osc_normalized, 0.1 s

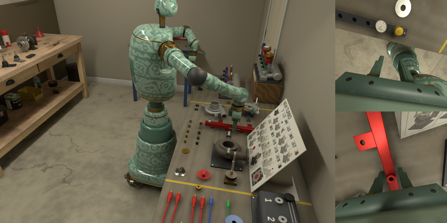R 376 -529 27, -1 0 -100, -48 -88 1, 39. L 302 113 142, 0 0 -100, -41 -91 0, 41. Base. Camera -260 -1655 851, 18 85 -50, 98 -21 0

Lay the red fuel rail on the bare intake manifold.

[0.000, 0.000, 0.000, 0.000, 0.000, 0.000, 1.00, 0.000, 0.000, 0.000, 0.000, 0.000, 0.000, 0.26, 0.000, 0.000, 0.000]
